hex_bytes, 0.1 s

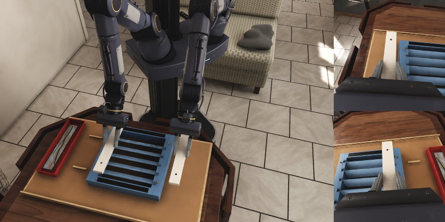R -234 876 627, -15 78 -61, -97 0 24, 35. L 39 865 571, -16 75 -65, -97 0 24, 35. Base. Camera 1749, -1 74 67, 100 2 0

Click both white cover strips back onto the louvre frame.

7B284B856800800800FFF7DA8D7854800800800C4F800800800
